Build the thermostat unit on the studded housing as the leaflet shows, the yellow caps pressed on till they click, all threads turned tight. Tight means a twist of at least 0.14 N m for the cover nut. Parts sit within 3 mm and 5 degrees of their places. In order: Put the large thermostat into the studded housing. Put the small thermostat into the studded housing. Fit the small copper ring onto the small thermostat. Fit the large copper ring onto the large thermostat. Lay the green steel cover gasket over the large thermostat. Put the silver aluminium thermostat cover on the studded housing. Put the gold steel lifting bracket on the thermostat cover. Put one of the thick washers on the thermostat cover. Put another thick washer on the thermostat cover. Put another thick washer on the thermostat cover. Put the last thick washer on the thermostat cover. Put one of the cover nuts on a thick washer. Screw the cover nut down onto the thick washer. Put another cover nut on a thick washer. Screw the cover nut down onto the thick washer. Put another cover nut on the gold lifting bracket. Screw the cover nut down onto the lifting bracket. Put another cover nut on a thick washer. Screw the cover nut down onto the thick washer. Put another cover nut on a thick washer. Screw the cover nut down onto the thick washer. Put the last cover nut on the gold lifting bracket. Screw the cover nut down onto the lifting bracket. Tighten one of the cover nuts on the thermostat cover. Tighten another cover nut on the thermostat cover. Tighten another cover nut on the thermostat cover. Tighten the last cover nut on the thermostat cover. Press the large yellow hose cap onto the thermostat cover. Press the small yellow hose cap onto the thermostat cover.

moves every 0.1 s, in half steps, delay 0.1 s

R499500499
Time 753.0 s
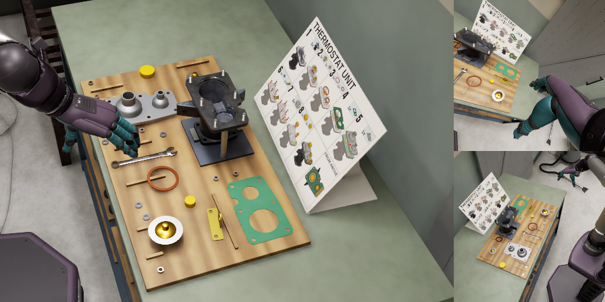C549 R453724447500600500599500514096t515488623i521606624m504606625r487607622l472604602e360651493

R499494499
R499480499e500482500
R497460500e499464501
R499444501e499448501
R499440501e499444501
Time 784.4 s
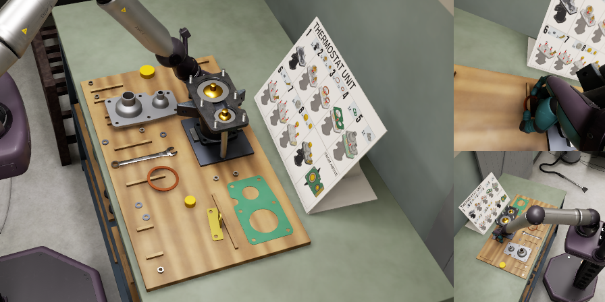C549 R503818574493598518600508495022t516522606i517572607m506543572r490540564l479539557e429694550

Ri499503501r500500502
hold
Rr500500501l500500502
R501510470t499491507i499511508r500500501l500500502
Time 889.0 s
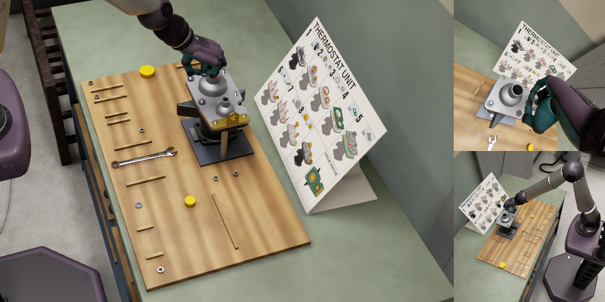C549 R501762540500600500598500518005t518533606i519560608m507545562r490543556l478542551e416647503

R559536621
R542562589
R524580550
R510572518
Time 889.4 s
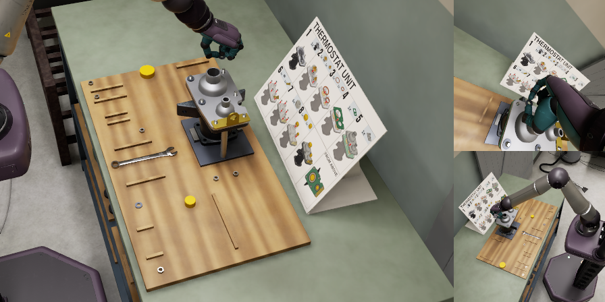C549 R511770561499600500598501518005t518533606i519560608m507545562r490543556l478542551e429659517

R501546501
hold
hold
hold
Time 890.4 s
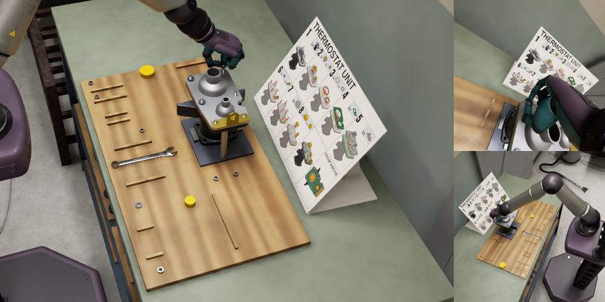C549 R512776561500600500598500518005t518533607i518560607m507545562r490543556l478542551e430663521

R498500493
R498504493
R498506493
R500508494
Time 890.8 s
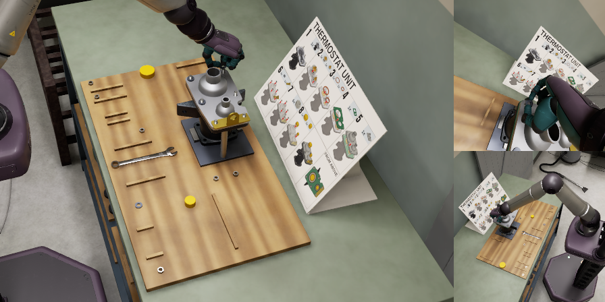C549 R512776561500600500598500518005t518532607i518560607m507545562r490543556l478542551e430663521

R498508496
R500508497
R499510499
R499512499
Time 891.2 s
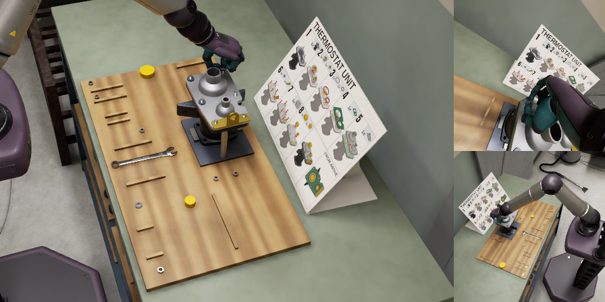C549 R512778560500600500598500518005t518532607i518559607m507545562r490543556l478542551e430663522

R497514497i501496499
R498510496t500504498i500498500
R498508496t500501499i500500501
Rt500495501i499505501m500500501r500499501l500500501
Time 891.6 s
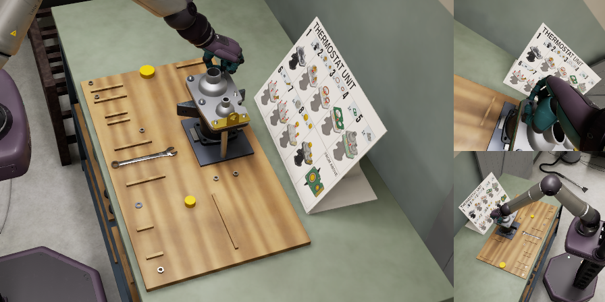C549 R512780560500600500598500518001t518535606i519557606m507545562r490543556l478542551e430665523

Rt500492503i499506501
Rt500494501m500499502r500499502
Ri500504501m500499505r500498503l501498503
R497498497t499500499m500498507r500499506l501498505
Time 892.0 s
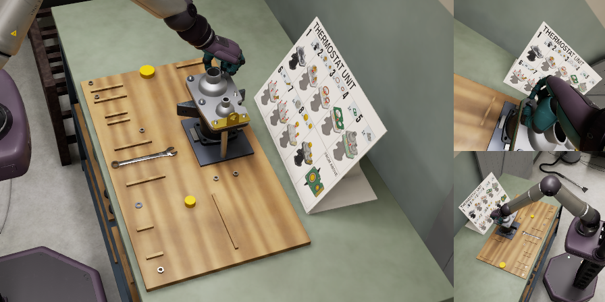C549 R512780560500600500598500518011t518528607i518563607m507544564r490542557l478542552e431665523

Rm500499507r500500504l501499504
Ri499501501m500500506r500500503l500500502
Rr500500502l500500502
Rr500500502
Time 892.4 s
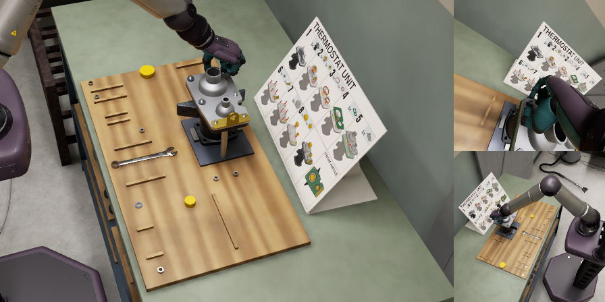C549 R512780560500600500598500518011t517529607i518565608m507543572r490541562l478540556e430665524

Rm499500501r500500502
Rr500500502l501500501
hold
hold
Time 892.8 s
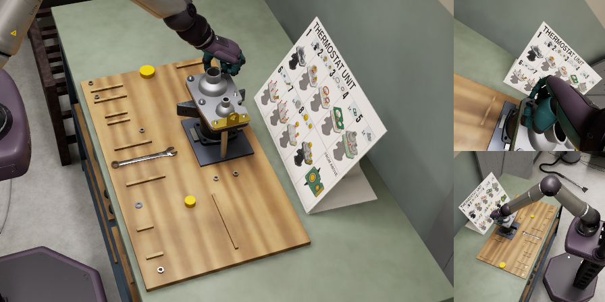C549 R512780560500600500598500518011t517529607i517565608m506543574r490541565l479540559e430665523

R500492497r500499501l500499501
R500486497497498500500
R498480496484494496500
R496482493471490492500
R491486495462486491500
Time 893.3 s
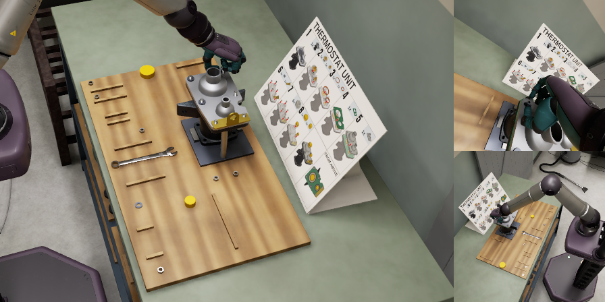C549 R512778560501600493598500521011t517529607i517565608m506543574r490540566l478539559e429664524

R487490493460486490500
R484494496470490491500
R483496495
R484498496
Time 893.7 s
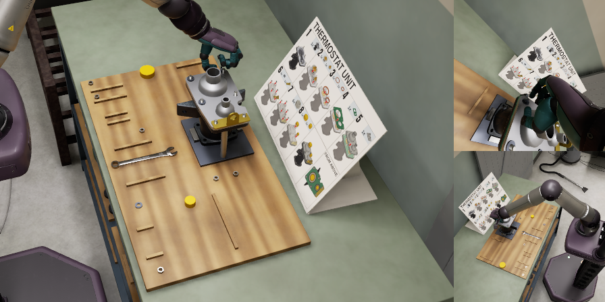C549 R510777559507597476596500527011t517529607i517565608m506543574r490540566l478539559e425665529

R487500496
R490500496
R490500496
R489498498
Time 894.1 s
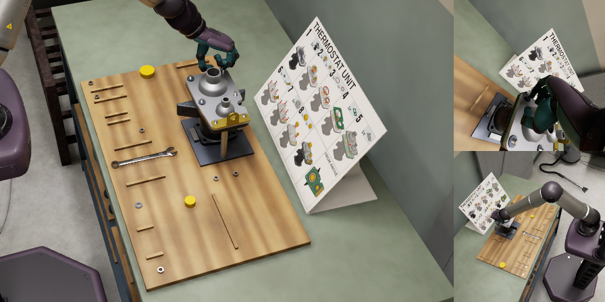C549 R508777558508596475596499527011t517529607i517565608m506543574r490540566l478539559e423664530

R489498498
hold
hold
R500492497
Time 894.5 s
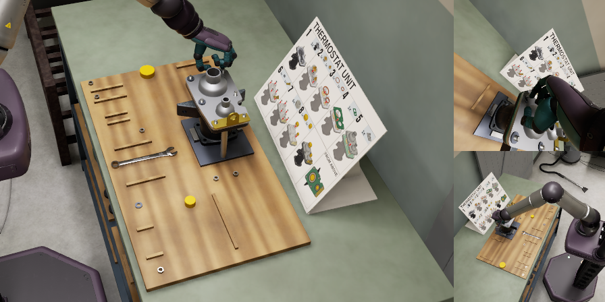C549 R507777558508597475596499527011t517529607i517565608m506543574r490540566l478539559e422664531

R500488497
R500488497
hold
hold
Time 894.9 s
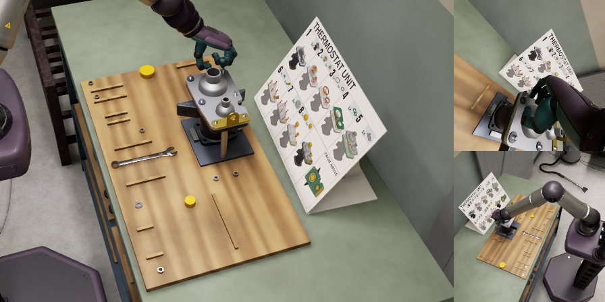C549 R507775558508596475596499527011t517529607i517565608m506543574r490540566l478539559e422663530

hold
R501460499496500510500t500499500i500501500
R501426499493498519500
R506402497492482531500
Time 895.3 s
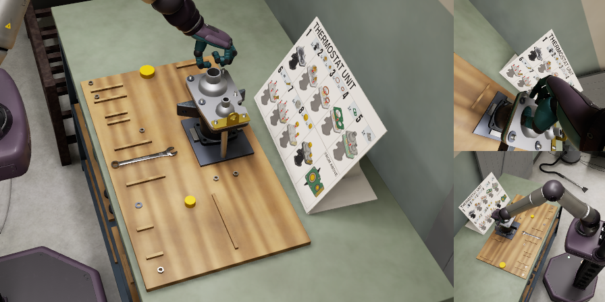C549 R507771559504596473596504527012t517528607i517566608m506543574r490540566l478539559e423661525

R503408497496464540500
R503426497504444539500
R501444499514434532500
R501460499521428525500
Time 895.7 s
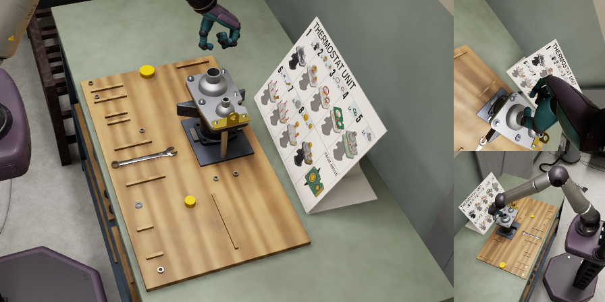C549 R507758558491596472584523550012t517528607i517566608m506543574r490540566l478539559e432657506

R503476500525426518500e564524385
R504496501524426515500e573542390
R504512501526426513500
R503522500526426511500
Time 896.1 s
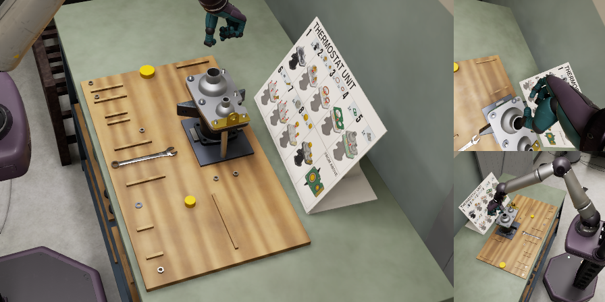C549 R508756559491597479558522579012t517528607i517566608m506543574r490540566l478539559e439660493

R501526501527426509500
R501528501524426506500
R501528501524426504500
R500528500521424501500
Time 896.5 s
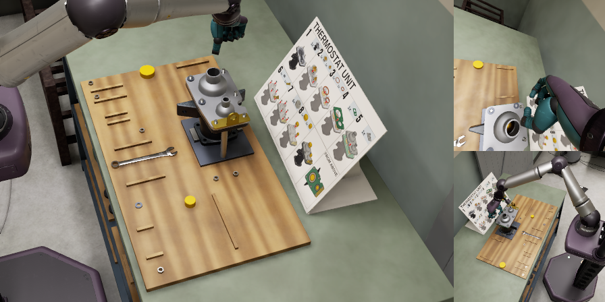C549 R508761560494599491513510599012t517528607i517566608m506543574r490540566l478539559e455676477

R500528500518424498500
R500530500514422497500
R501532501513422495500
R500534503510422495500
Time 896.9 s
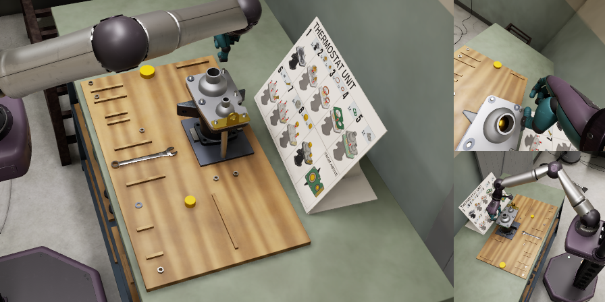C549 R509765561497600498475502597012t517528607i517566608m506543574r490540566l478539559e461687474

R500538506507424496500
R500544506503430497500
R500550506500440500500
R500538503497460500500
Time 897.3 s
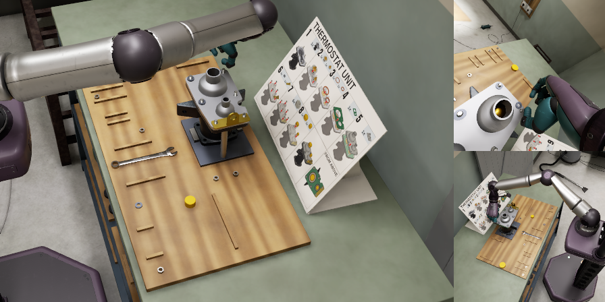C549 R509772562500600501437499578012t517528607i517566608m506543574r490540566l478539559e466701482

R497522500
hold
R497500497
hold
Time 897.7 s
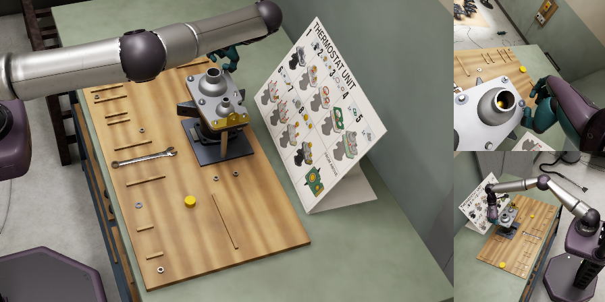C549 R509776562499600500428500569012t517528607i517566608m506543574r490540566l478539559e468706488

hold
R494510495501496499500
R491520489501490499500
R490528488
R493526490
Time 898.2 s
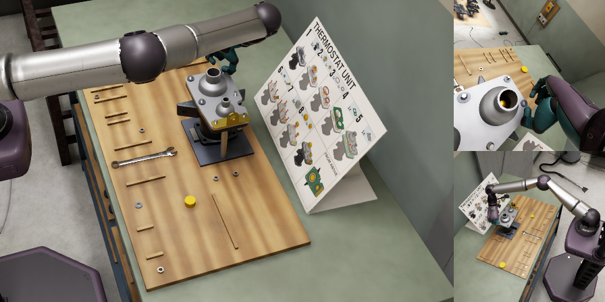C549 R509778561500600500425500566012t517528607i517566608m506543574r490540566l478539559e468707488

R494518495500496500500
R497508497500498500500
hold
Rt500505500i500494500
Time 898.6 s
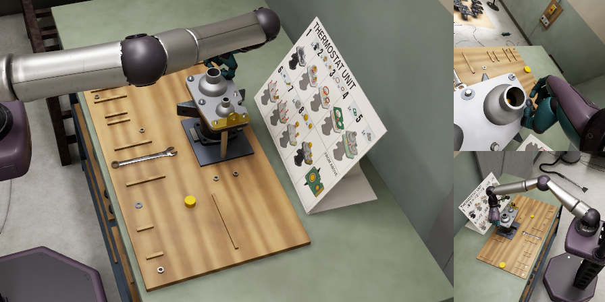C549 R508781561500600500424500565012t517528607i517566608m506543574r490540566l478539559e468708488

hold
hold
Ri500499499
Rt500501500
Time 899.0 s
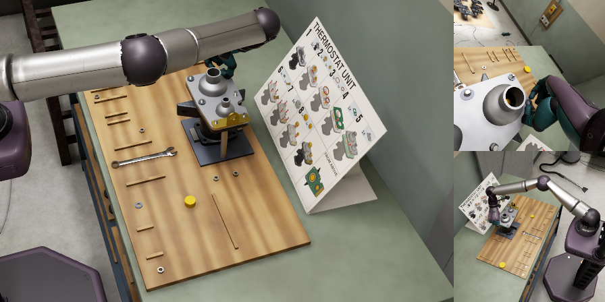C549 R508781561500600500424500565005t517533607i518562609m506543574r490540566l478539559e468709488

Rt500501500
Rt500501500i500499499
Rt501500499i501496498r500501499
Rm501500497r500500497l501500498
Rt500500499
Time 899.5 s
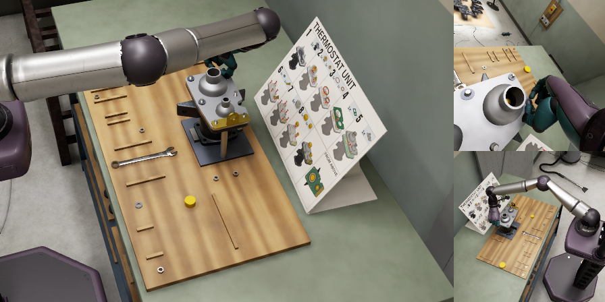C549 R508781561500600500424500565005t518534606i518563608m506543574r490540566l478539559e468709488

Rt500501499i501496498m500500497r500500497l501500497
Ri501495498m500500497r500500497
Rt500502499m500500497r500500497l500500498
Rm500500497r500500497l500500498
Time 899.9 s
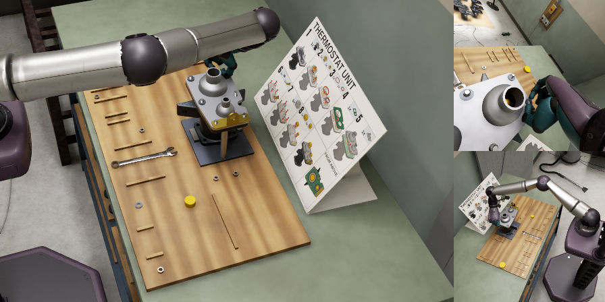C549 R508781561500600500424500565004t518534605i518562608m506543570r490540562l479539556e468709488

Rt500503499i501494497m500500497r500500497l501501498
Rm500500497l501501498
Rm500500497r500501498l500501498
Rr500501498l500501498
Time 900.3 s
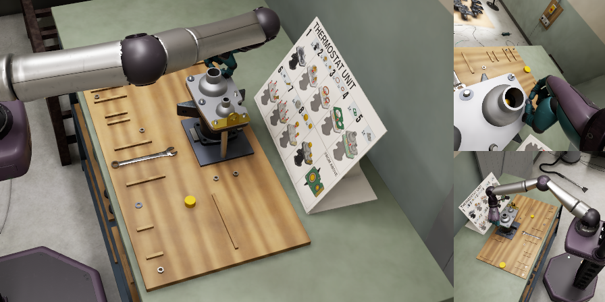C549 R508781561500600500424500565004t518534606i518561608m506543566r490540559l479540554e468709488

Rm500501498
R498496496r500501498l500501499
R498492496l500501499
R498486496m500501499r500501499
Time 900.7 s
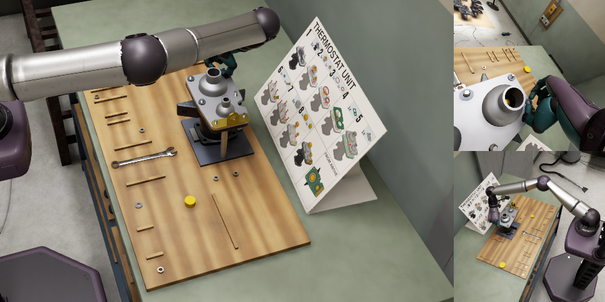C549 R508781561500600500424500565004t518534606i518561608m506544563r490541557l478541552e468709488

R498480496t500504498i501494497r500502499
R501478499t500504499i500496499
R507478501t500502499i500498500m500500502r499501501l500500501
R514480502m500499503r499499502l500499502
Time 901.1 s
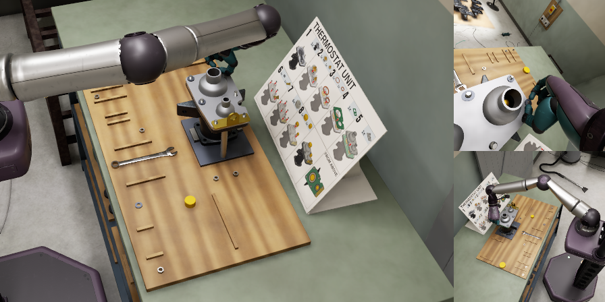C549 R509777561500600500424500565005t518533606i518560608m506545563r490543556l478542551e468707488

R521488504m500499504r500499503
R520494502t500503499i500497499l501499502
hold
hold
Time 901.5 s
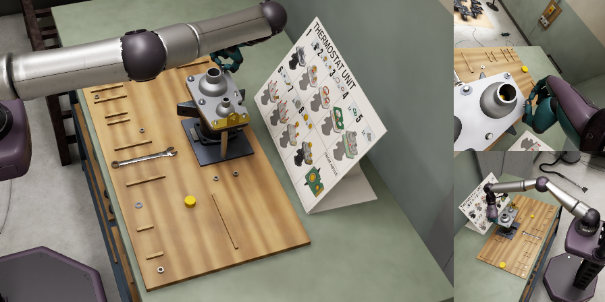C549 R512776562500600500424500565004t518533606i518560608m506544567r490542559l479541554e468709492

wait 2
R499500499
R499502499
R499504499
R499506499
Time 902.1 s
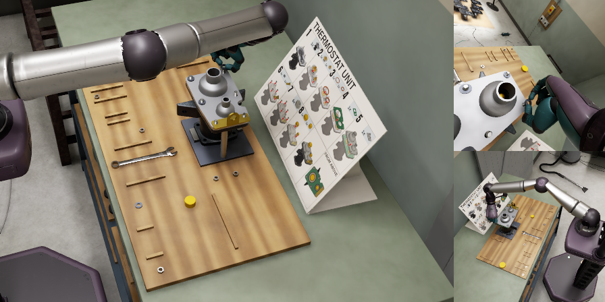C549 R512776562500600500424500565004t517533606i518560609m506544567r490542559l479541554e468709492

hold
R497504497
R497504497
R498506496
